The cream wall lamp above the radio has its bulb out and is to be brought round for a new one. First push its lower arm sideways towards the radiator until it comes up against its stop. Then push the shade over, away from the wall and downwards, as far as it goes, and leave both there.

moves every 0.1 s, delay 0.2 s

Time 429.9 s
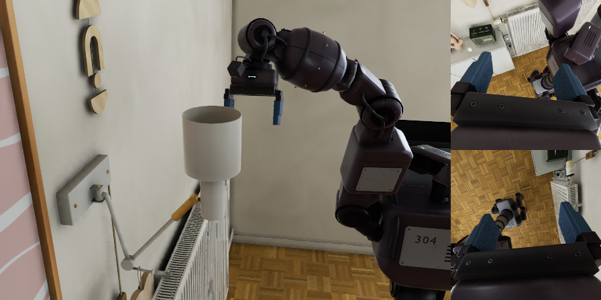C522 R517575478496595468404505527094e593573507 L654573457424550541556518581094e730626434

hold
R504498494499501500500
R511494485498502500500
R520489472496504500500
R526486462494506500500
R528485454493507500500
R525486452492508500500
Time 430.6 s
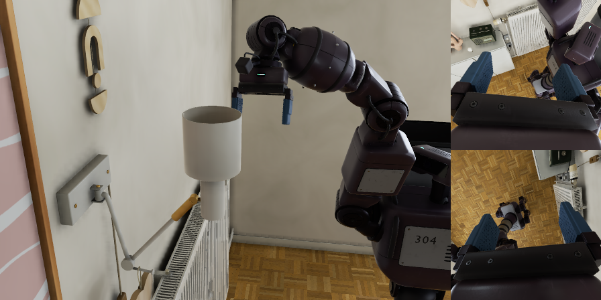C522 R524572468494593463406507532094e597574504 L654573457424550541556518581094e730626433

R521488450492509500500
R517490448492510500500
R512493446492511501500
R507497445492512502500
R500501445492513502500e495513478
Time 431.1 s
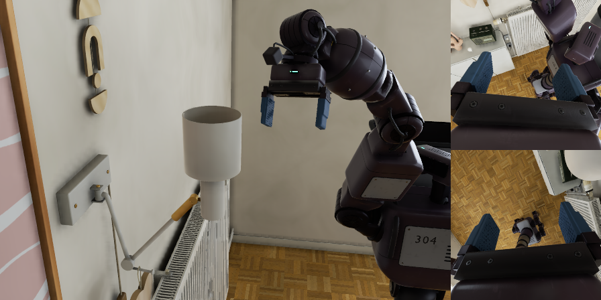C522 R534566442486587453412511547094e601579493 L654573457424550541556518581094e730626434

R493506446493515502500e490515477
R485511449493516503500
R479516452493517504500
R474520456494518505500
R470524462495518506500
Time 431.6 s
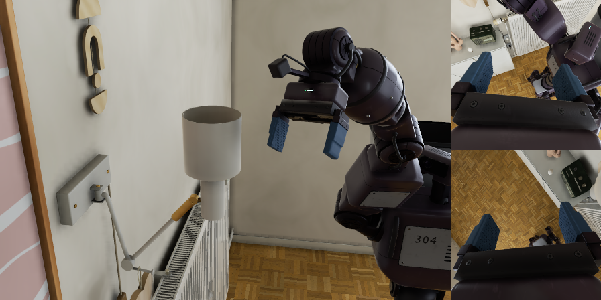C522 R530570414469580449427514567094e596588480 L654573457424550541556518581094e730626434

R466527469496518507500
R465528474497518507500
R464530479498517508500
R464531483498517508500
R464531488498517509500
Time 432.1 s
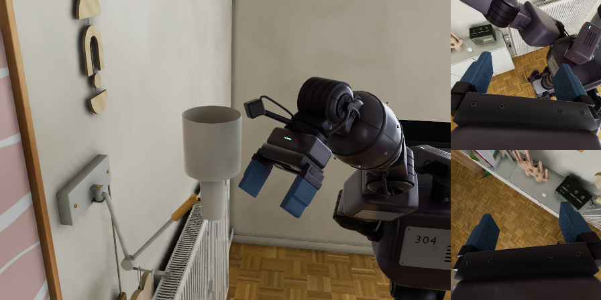C522 R513584398444572458451512586094e589601467 L654573457424550541556518581094e730626434

R464531492499517510500
R465531496499517510500
R466530499499517510500
R467529503500516510500
R468528506500516511500
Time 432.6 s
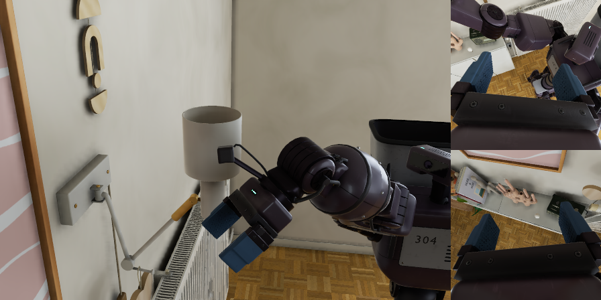C522 R495600394423560477478509597094e583617456 L654573457424550541556518581094e730626434

R469527509500516512500
R470525511500515512500
R470523513501515512500
R471521516501515512500
R472519518500514513500
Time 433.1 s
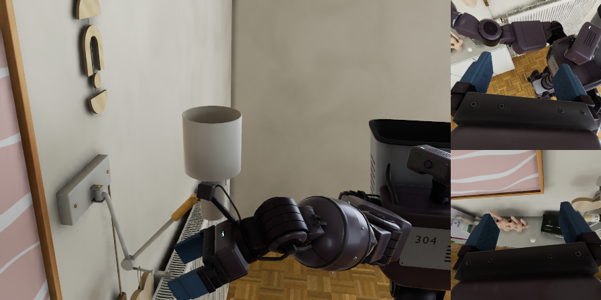C522 R479613398409542501504507600094e577633450 L654573457424550541556518581094e730626434

R474517519500514513500
R475515520501514514500
R475513522501514514500
R476511523500513513500
R478508523500512513500
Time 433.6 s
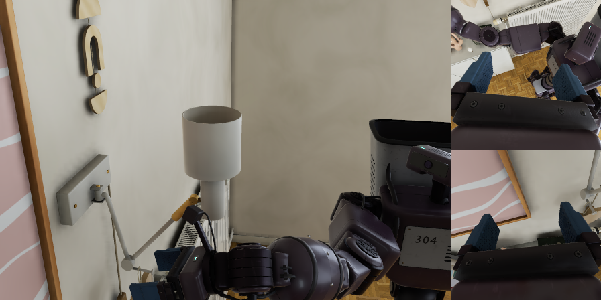C522 R465622408405520525528510596094e568649448 L654573457424550541556518581094e730626434

R481506522500509510500
R483505519500504505500
R488502513
R495501507
R499500501501500500500
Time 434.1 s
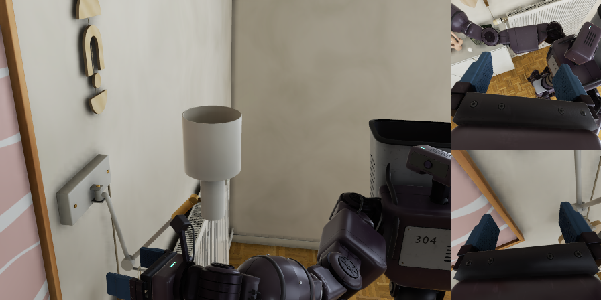C522 R455625418407507537538515591094e560657449 L654573457424550541556518581094e730626434

hold
hold
R499500501
R494501505
R486503510499501500500
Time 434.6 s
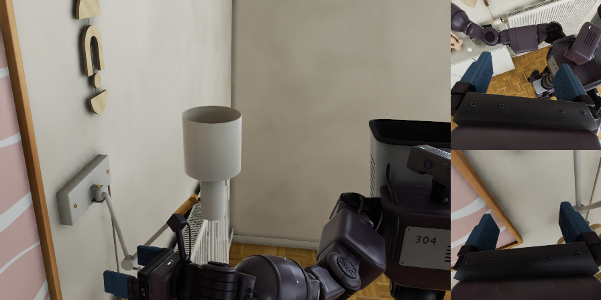C522 R455625419407507537538515591094e560657450 L654573457424550542556518581094e730626434

R477505516e486496508
R471505521499502500500
R472504523499502501500
R475505522499502501500
R481504517499501500500
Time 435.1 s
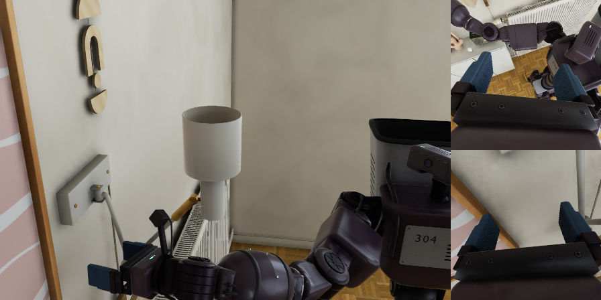C522 R443627427408507540540516590094e552656453 L654573457424550541556518581094e730626433

R487503513499501500500
R494501508
R498500503
R500500500
hold
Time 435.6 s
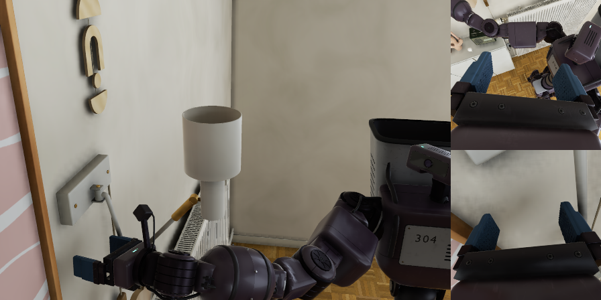C522 R437628433409507541542517589094e548656456 L654573457424550541556518581094e730626433

hold
R501500502
R502499504
R502499505499500500500
R502499505
R501500505500499500500
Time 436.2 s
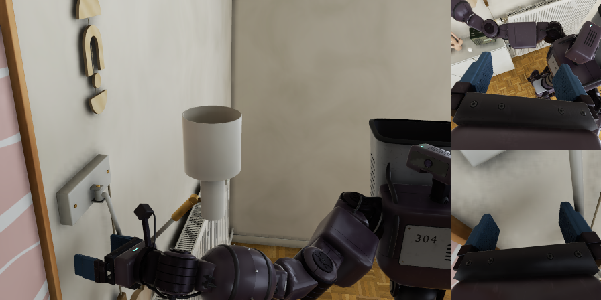C522 R438628434409507541542518589094e549657455 L654573457424550542556518581094e730626433

R501500506500499500500
R501500508500498500500
R500500510499497500500
R500499511499496500500
R499499511499495500500
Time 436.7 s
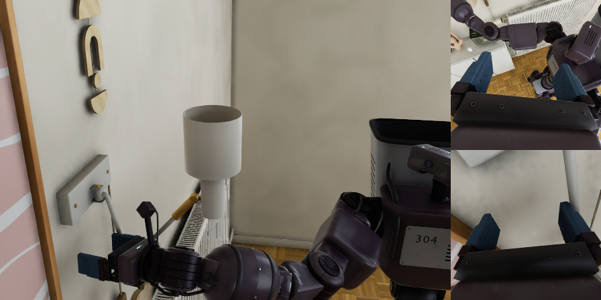C522 R439628435407507537537517591093e553658453 L654574457424550542556518581094e730626433

R498499510499493499500
R498500510500493500500
R498500510500493500500
R498500510500493500500
R498500510
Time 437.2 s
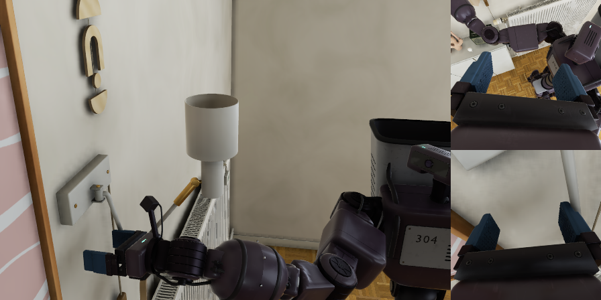C522 R439628438404507526527517595093e559658450 L654573457424550542556518581094e730626433

R497500511
R497501511
R497501511
R498501511
R498501512
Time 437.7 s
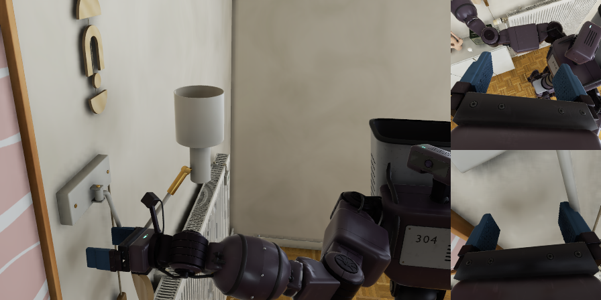C522 R439628440403507522523517596093e562656449 L654574457424550542556518581094e730626433

R498501513
R497502514
hold
R499499504500500500500
R499500503499501500500
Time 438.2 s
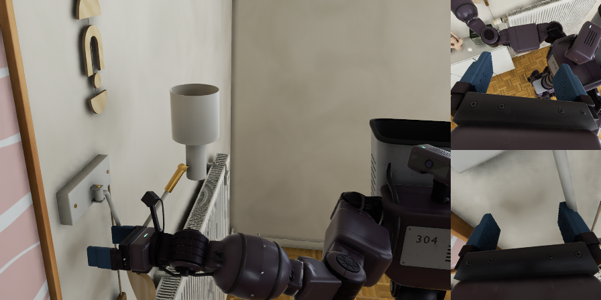C522 R439628441402507521522516596091e562655449 L654574456424550542556518581094e730626433

R499499505498501500500
hold
hold
R499500506
hold
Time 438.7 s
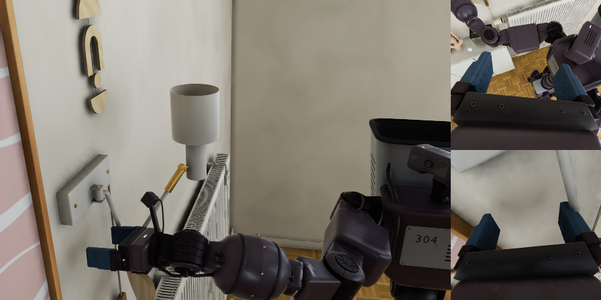C522 R439628440402507521522517596093e562655449 L654574457424550542556518581094e730626433

hold
R507496496498501499500
R517489489498502499460
R529474491499508500460
R534463498499514500460
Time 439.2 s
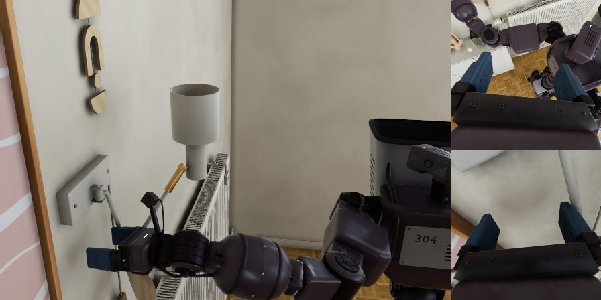C522 R441626439403508522523518596094e564655448 L653573457424550542556518581094e730626433

R530458509499517499500
R525456519499516499460
R521454526499516499460
R521453527499515500460
R520454527499515499460
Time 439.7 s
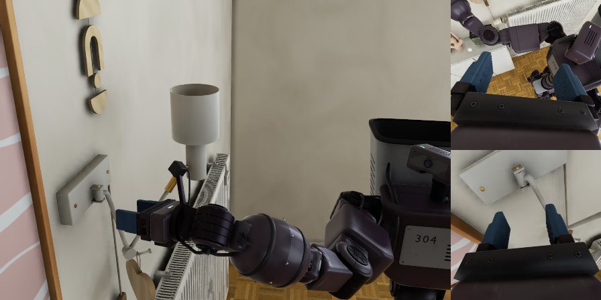C522 R456605444412510547548519586048e565647449 L654573457424550542556518581094e730626433

R518455527499515499467
R517455529499515499500
R517455529499515500500
R517457527499515500500
R516461523499513499500
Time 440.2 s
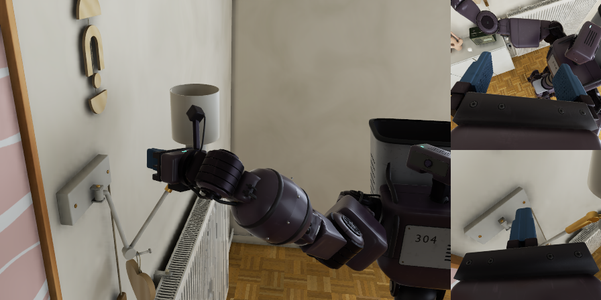C522 R466581459428512568569520570000e559631456 L654573457424550542556518581094e730626433

R512469519500508499500
R508477514
R505488507500501500500
hold
hold
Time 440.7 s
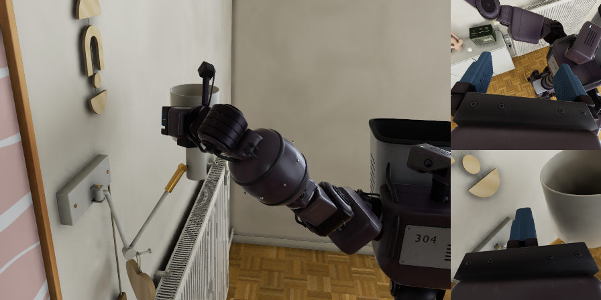C522 R472567468437513577577520560000e555619464 L654573457424550541556519581094e730626433

R499500500
R500499501
R505499506501499501500
R510499511502499501500
R518497515501498499500e526506484
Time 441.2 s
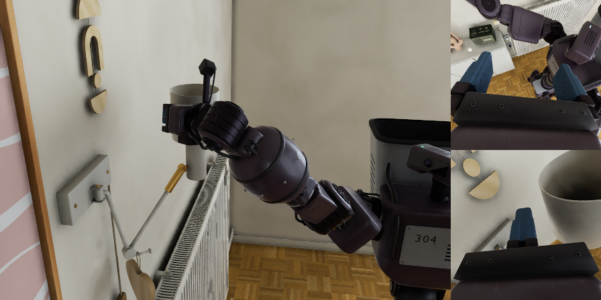C522 R472567469437513576577520560000e556620463 L654573457424550541556518581094e730626433

R524494519500497497500
R530492524498496495500
R532493527497496493500
R532499528497495493500
R531508527498495493500
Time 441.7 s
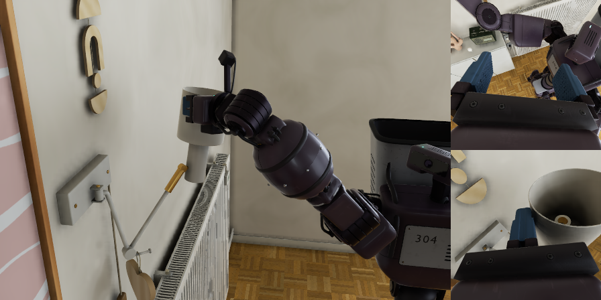C522 R484564479433518572574516565000e572620457 L654573457424550542556518581094e730626433

R529517524498495493500
R527524521498495492500
R523531519497495492500
R519535516497495492500
R515539513498495492500
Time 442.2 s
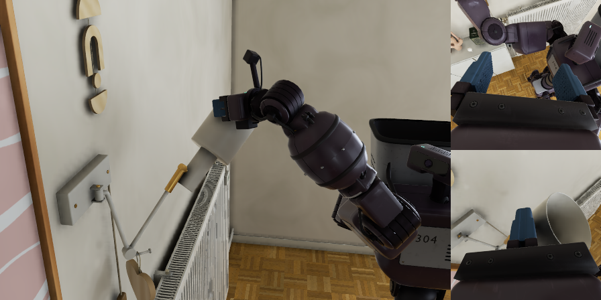C522 R499574491429530564569509572000e591621453 L654573457424550542556518581094e730626433

R511541511498495492500e529507497
R507543508498494492500
R504543506498494492500e516510497
R500541504498494492500e506516494
R496538502498495492500e498517493
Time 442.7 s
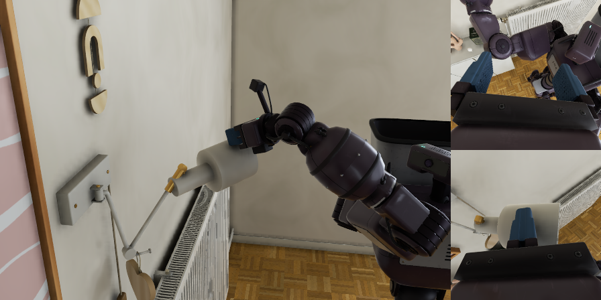C522 R505595496428541555562503579000e605626451 L654573457424550542556518581094e730626433

R493530499499496495500e493517493
R492522498e493515494
R494511498500500499500e495507497
Re497502499
R497500500500500500500
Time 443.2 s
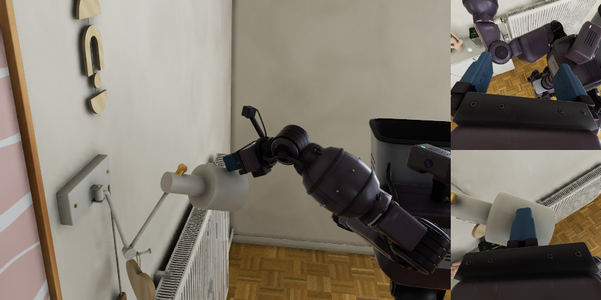C522 R503609496428548550557499582000e604633448 L654573457424550542556518581094e730626433

hold
hold
R497501500
R496503499
R495504498
R494504498
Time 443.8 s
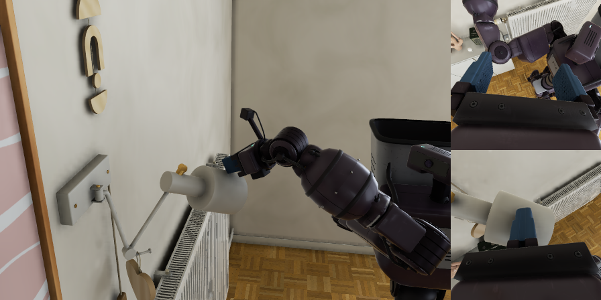C522 R502609495428548550557499582000e603634448 L654573457424550542556518581094e730626433

R494504498
R495504498
R495504498
R494505498
R493506497
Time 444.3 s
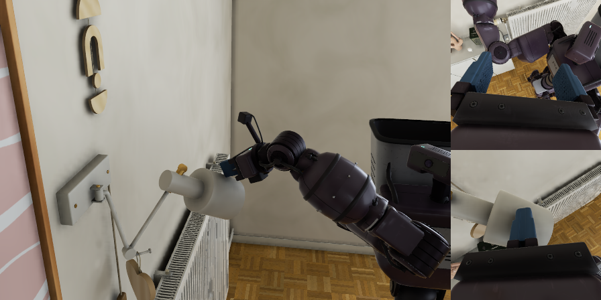C522 R501611495428548550557499582000e603635447 L654573457424550541556519581094e730626433

R498500499
hold
hold
hold
hold
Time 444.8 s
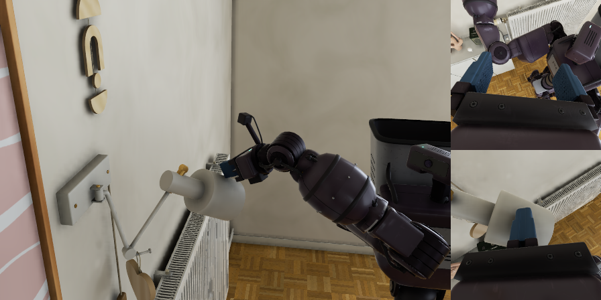C522 R501611495429548551557499582000e603635447 L654573457424550542556518581094e730626433

hold
R505491498
R513481496500500501540
R525471492500500501540
R533466489500500500540e513495503
R537464486500500500540e509500501
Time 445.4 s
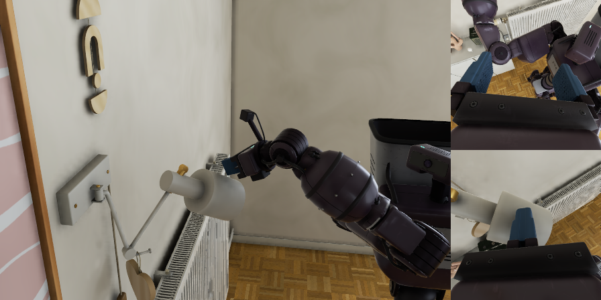C522 R505607494428548550557499582000e606633448 L653573457424550542556518581094e730626433

R535467484500500500540e511498502
R533470483500500500540
R532472485500500500540
R527478487500500500540e506498502
R518484490500501500527
